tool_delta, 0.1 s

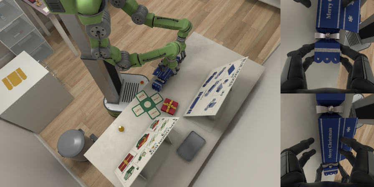R 92 1116 713, -8 99 6, -82 -10 56, 66, tips 18 -41 143, 18 41 142, -18 41 142, -18 -41 143. L 154 1149 827, -21 90 -39, -86 2 51, 52, tips 19 34 146, 18 -34 146, -18 -34 146, -18 34 146. Base. Camera 1183, -8 90 44, 100 9 0

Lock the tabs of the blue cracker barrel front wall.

R500503502500500500501t500499500i500501500m500500500r500500500 L499500502500500500485t500491498i499510498m499512498r500488499 B500500500
